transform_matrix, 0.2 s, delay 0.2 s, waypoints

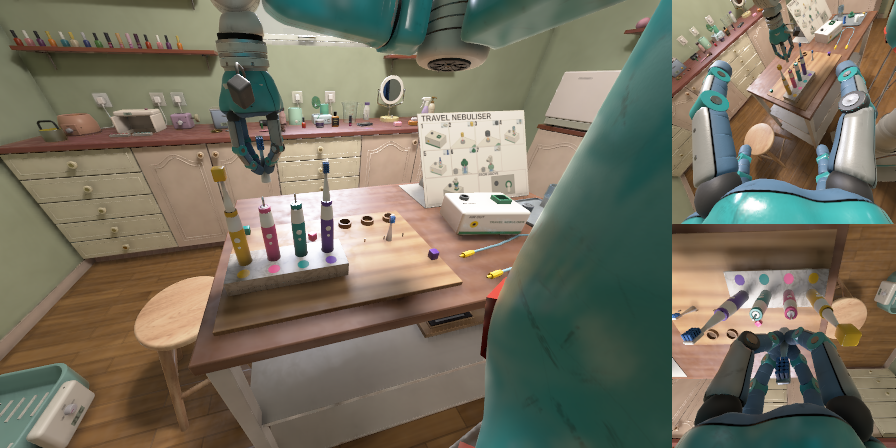R 456 -258 232, 0 0 -100, 99 14 0, 5, tips 0 -9 123, 10 0 123, 0 9 123, -8 0 123. L 398 173 420, 14 -91 -40, -86 -31 40, 126, tips 0 73 123, 73 0 123, 0 -73 123, -73 0 123. Base. Head -49 33. Camera 135 -67 350, 55 -63 -55, -75 -66 0
right matrix: -0.144 0.990 0.002 0.456 0.989 0.144 -0.005 -0.258 -0.005 0.001 -1.000 0.232; gripper: 0.005; thumb: 0.000 -0.009 0.123; index: 0.010 0.000 0.123; middle: 0.000 0.009 0.123; ring: -0.008 0.000 0.123
left matrix: 0.482 -0.864 0.143 0.398 -0.288 -0.310 -0.906 0.173 0.828 0.396 -0.398 0.420; gripper: 0.126; thumb: 0.000 0.073 0.123; index: 0.073 0.000 0.123; middle: 0.000 -0.073 0.123; ring: -0.073 0.000 0.123
base: 0.000 0.000 0.000
head: -0.854 0.577

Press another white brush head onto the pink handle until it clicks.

right matrix: -0.106 0.994 0.003 0.458 0.994 0.106 -0.002 -0.246 -0.002 0.003 -1.000 0.216; gripper: 0.000; thumb: 0.000 0.005 0.114; index: -0.012 0.000 0.110; middle: 0.000 -0.012 0.109; ring: 0.011 0.000 0.110
left matrix: 0.481 -0.865 0.143 0.398 -0.288 -0.310 -0.906 0.174 0.828 0.395 -0.398 0.420
base: -0.001 0.000 -0.001
head: -0.851 0.576
